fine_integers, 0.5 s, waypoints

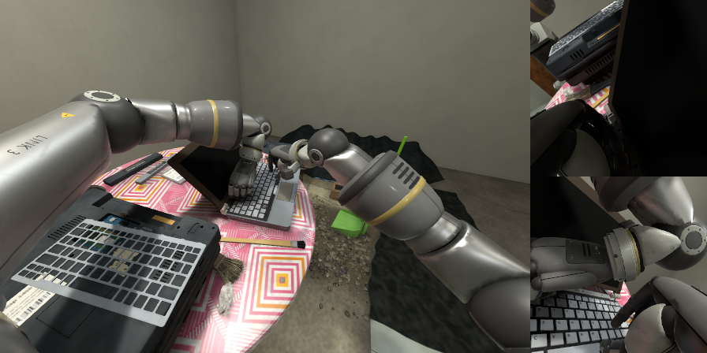R 795 175 84, 15 25 -96, 52 81 29, 7, tips 13 25 105, 13 53 106, 6 37 62, -8 34 55, -18 33 50. L 723 266 23, -2 18 -98, 99 15 0, 0, tips 15 -32 90, 16 -45 91, 5 -37 54, -8 -35 49, -18 -35 44. Camera 412 35 387, 72 32 -61, 40 -91 0
79485,17528,8450,8525,29094,4335,717,1274,2516,10456,1286,5308,10571,562,3677,6185,-840,3423,5524,-1806,3308,5016,72307,26588,2305,-19527,-22819,-1790,0,1453,-3188,9025,1572,-4538,9116,511,-3729,5435,-809,-3487,4862,-1819,-3472,4377

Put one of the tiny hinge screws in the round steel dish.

79487,17515,8457,8525,29093,4336,703,1301,2584,10416,1273,5331,10575,559,3675,6192,-843,3424,5521,-1785,3317,5017,69504,23182,17172,-12900,-26826,-1119,28,1481,-3502,8871,1612,-4254,8975,510,-3754,5449,-820,-3421,4929,-1796,-3484,4356
